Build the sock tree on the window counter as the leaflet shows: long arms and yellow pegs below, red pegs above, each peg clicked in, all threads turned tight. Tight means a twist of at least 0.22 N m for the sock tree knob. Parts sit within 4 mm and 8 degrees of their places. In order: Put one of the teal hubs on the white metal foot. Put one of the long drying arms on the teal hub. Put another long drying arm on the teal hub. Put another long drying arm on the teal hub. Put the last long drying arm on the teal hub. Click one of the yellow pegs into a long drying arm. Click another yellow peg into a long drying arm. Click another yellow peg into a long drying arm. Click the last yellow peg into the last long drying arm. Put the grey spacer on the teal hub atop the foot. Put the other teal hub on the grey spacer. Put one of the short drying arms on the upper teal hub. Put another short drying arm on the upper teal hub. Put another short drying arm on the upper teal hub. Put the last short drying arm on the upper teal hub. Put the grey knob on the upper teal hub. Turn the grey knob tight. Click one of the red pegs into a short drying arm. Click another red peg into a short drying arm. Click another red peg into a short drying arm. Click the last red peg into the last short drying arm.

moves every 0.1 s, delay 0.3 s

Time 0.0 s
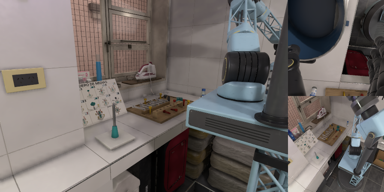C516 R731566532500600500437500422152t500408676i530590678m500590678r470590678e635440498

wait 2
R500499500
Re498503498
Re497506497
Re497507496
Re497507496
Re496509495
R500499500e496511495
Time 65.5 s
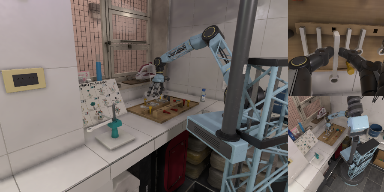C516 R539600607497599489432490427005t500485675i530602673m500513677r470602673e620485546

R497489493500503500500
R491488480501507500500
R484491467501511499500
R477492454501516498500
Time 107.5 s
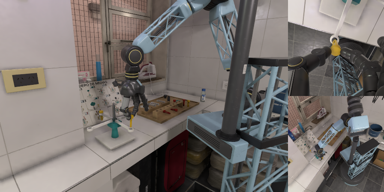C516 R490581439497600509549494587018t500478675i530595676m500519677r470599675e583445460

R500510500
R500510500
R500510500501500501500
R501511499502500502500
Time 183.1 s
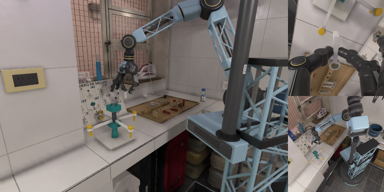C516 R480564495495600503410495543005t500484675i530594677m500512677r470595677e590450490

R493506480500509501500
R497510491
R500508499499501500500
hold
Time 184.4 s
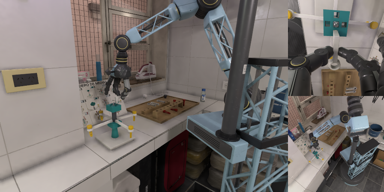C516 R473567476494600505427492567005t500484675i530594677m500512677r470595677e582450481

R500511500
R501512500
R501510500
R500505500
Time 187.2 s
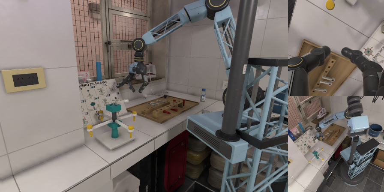C516 R496569520493600498404494526023t500476676i530621660m500522678r470624658e601449496

R528514554499483501500i500502498
R528516554499483501500
R528516555499483501500
R528518554499483501500
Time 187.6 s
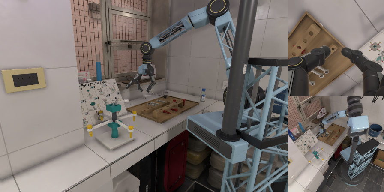C516 R509574543494600494400494499023t500476676i530624657m500522678r470625657e610455510

R528518553500483501500e520527535
R528519553500484501500
R528520553499484502500
R527520553499483502500
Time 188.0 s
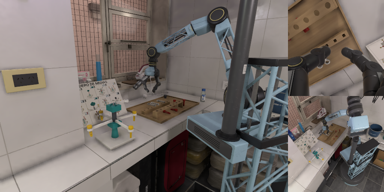C516 R521581567494599490404491473023t500476676i530625657m500522678r470625657e618464526

R527520553500483502500
R527520552500484502500
R526520550500485502500
R522520543500487502500
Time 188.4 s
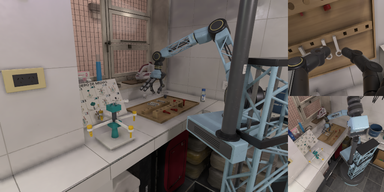C516 R533589589493599487414488450023t500476676i530625657m500522678r470625657e627478540

R517520533500490501500e506529519
R509518519500494500500
R503515508
R500508500
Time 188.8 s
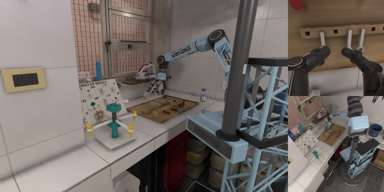C516 R544598611493598484428484432023t500476676i530625657m500522678r470625657e632493552

R500502499501500500500
hold
hold
R500507499501500500500
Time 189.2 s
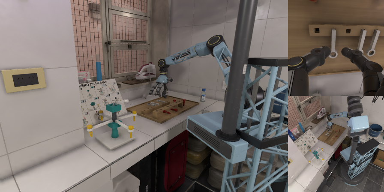C516 R546604616494598483432484428023t500476676i530625657m500522678r470625657e632499555

R500515499
R500523499502500500500
R500526499t500502500m500498500
R500522499502500501500t500505500m500495500
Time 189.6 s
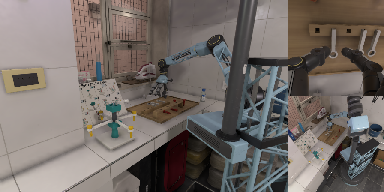C516 R546605616494599484432484428023t500476676i530625657m500522678r470625657e633499555

R500515500m500495500
R501507500t500505500m500495500
R500502500500500500500t500505500m500495500
Rt500505500m500495500
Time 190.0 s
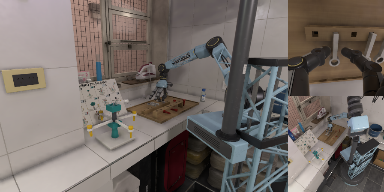C516 R546615615494599486432486428020t500478676i530625657m500521678r470625657e632502557

Rt500505500m500495500
Rt500502499m500495498
Rt500508496i500495505m500486493r500496503
R500496500t500514493i500493506m500477488r500493506
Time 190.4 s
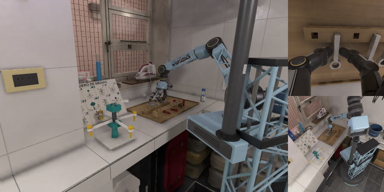C516 R546617615493599487432486428009t500483676i530625657m500515678r470625657e632503557

R500491500t500517492i500493506m500475487r500493506
R500483500i500492506r500492506
R499477500i500492506m500476489r500492506e503493496
R499472500i500492506r500492506
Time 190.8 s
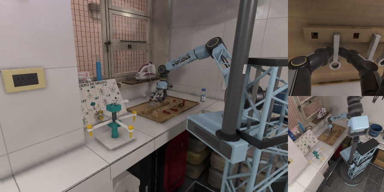C516 R546617615493599487432486428006t500484675i530621660m500513677r470621660e632502557

R500472500i500492505r500492505
R500478500i500492505r500492505
R500487500i500492505r500492505
R500494501i500492505r500492505
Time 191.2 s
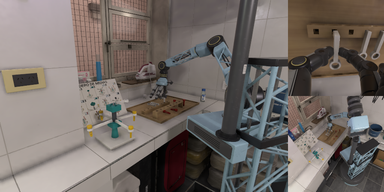C516 R546608616493599487432486428005t500485675i530612667m500513677r470612667e633499555

hold
hold
hold
R499494498
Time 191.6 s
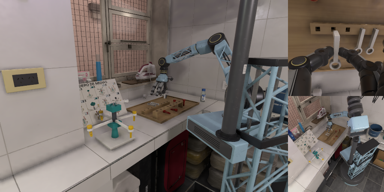C516 R546601616493599487432486428005t500485675i530603673m500513677r470603673e633496553

R497488494
R489484483
R481483471
R474480460
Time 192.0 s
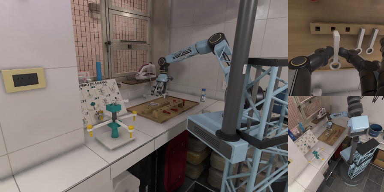C516 R546600615493599487432486428005t500485675i530599675m500513677r470599675e633495553

R471479454e491477483
R469478452501500500500e490477482
R469478452
R469477452
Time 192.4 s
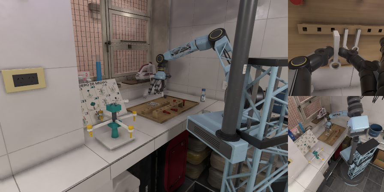C516 R539593604493599487432486428005t500485675i530599675m500513677r470599675e631488548

R468478451
R468479451500500501500
R468479451
R469479451e485485484
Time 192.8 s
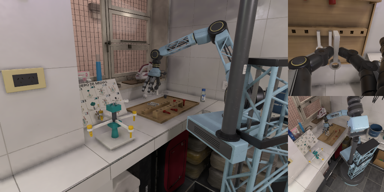C516 R525583584493599489432487428005t500485675i530599675m500513677r470599675e626477540

R468481452500500500500e483487485
R468482451
R468482450
R468484450500500501500
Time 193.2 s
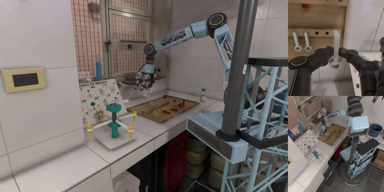C516 R512574562493599489432487428005t500485675i530599675m500513677r470599675e619469531

R467485450
R467486449
R467486449500500500500e476495486
R468488450501500500500e476497486
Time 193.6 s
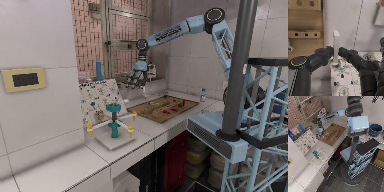C516 R498567541493599490432488428005t500485675i530599675m500513677r470599675e610464523

R467488450501500501500e474497485
R467489449e473498485
R467489449e471500485
R467490449e470502485
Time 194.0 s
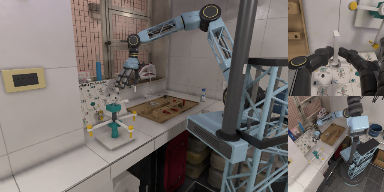C516 R483561519493599491432489428005t500485675i530599675m500513677r470599675e599461516

R467490449501500501500e469503485
R468493450
R470499453
R477512465
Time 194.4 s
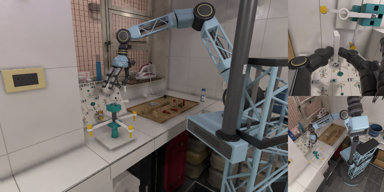C516 R469557497493599492432489428005t500485675i530599675m500513677r470599675e586461510

R486524477
R494524491500500501500
R499517497
R501509500
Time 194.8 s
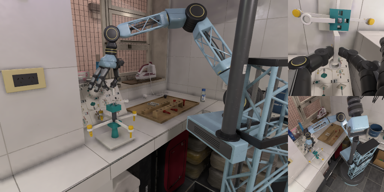C516 R456557478492599493432490428005t500485675i530599675m500513677r470599675e573464504

hold
hold
hold
hold
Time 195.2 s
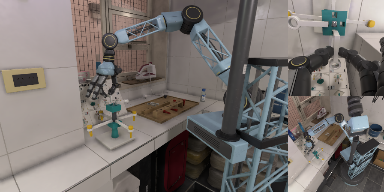C516 R455565475492599493432489428005t500485675i530599675m500513677r470599675e569466504

hold
R501503501
R501506502
R501507502
R500506500
R500505499
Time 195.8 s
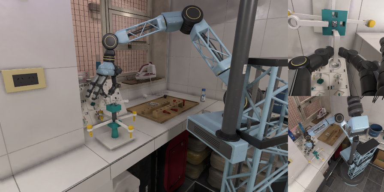C516 R455566476492599493432489428005t500485675i530599675m500513677r470599675e569466504

R500506500
R501509500
R501512500
R500512500
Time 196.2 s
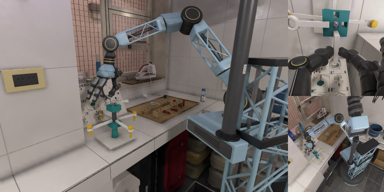C516 R455568476492599493432489428005t500485675i530599675m500513677r470599675e569467505

R500510500
hold
R501501500
hold
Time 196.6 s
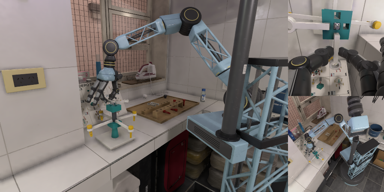C516 R455573476492599493432489428005t500485675i530599675m500513677r470599675e567468505

hold
Rt500512495m500482492
R500499500t500504499m500494498
Rt500499500m500501500
R500499500
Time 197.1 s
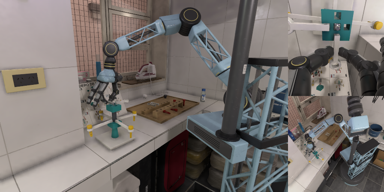C516 R455574476492599493432489428005t500484675i530599675m500513677r470599675e567468506

Rt500499500
R500498500m500500499
R500493501t500497499m500502499
R502486502t500493500i500508495m500507500r500508495e505498501
R506477509t500492500i500514491m500507500r500514491
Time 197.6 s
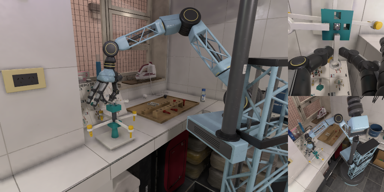C516 R455574476492599493432489428009t500483676i530599675m500515678r470599675e567468506

R512472519t500496501i500519487m500505501r500519487
R522482534i500515490r500515489
R530497547499500499500i500512491r500512491
R533507554498500499500i500507494r500507494
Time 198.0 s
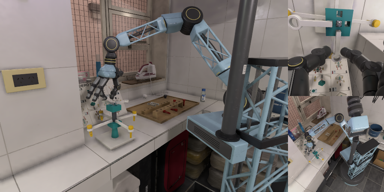C516 R456567479491599493432489428021t500477676i530608669m500521678r470608669e570467506

R533509554r500505496e531501523
R533510553499500499500i500502498e530503522
R533511553499500499500r500504496
R532511553499500499500i500501499r500502498
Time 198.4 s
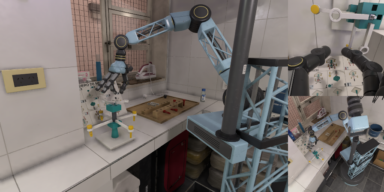C516 R469566499491599491432488428023t500476676i530623659m500522678r470623659e583463511

R533512553499500499500
R533513553499500499500r500503498
R533514552499500499500
R532515552499500499500r500502498e523512521
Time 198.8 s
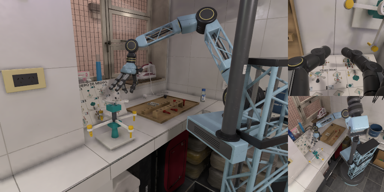C516 R483570521492599490432487428022t500476676i530624657m500522678r470623659e596464519

R532517552e522514522
R532518552499500499500
R531518550
R531520550
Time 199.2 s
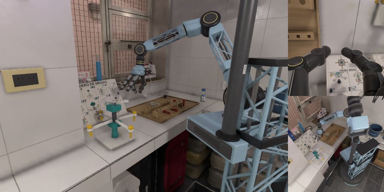C516 R497576544493599488432486428022t500476676i530624657m500522678r470625656e607468528

R531521551499500500500
R531521550
R531521550
R531521550500500499500e515523520
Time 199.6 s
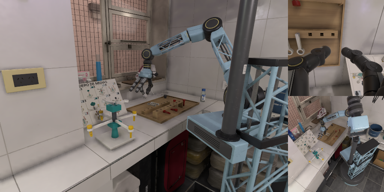C516 R511585566493599486432485428022t500476676i530624657m500522678r470625656e615475537

R530521549e514525521
R527523543499500499500
R521522533
R512519519
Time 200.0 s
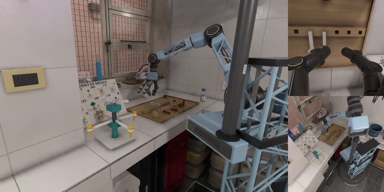C516 R524594587493599484433484428022t500476676i530624657m500522678r470625657e622484545

R505515507
R501508501
hold
hold
